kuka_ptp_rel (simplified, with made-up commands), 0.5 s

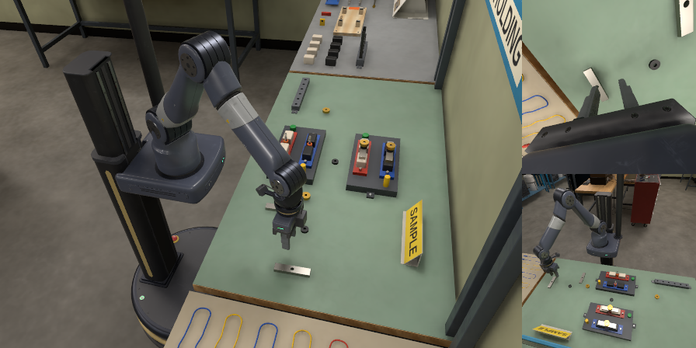R joints 28 45 83 0 52 -22, 485 -226 928, 0 0 -100, 11 99 0, 37. Torso joints 546. Base. Camera 657 -912 1816, -24 70 -67, 96 27 -6

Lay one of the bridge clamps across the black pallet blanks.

PTP_REL {A1 3.58, A2 6.97, A3 -7.03, A4 -0.11, A5 -0.09, A6 -10.64}
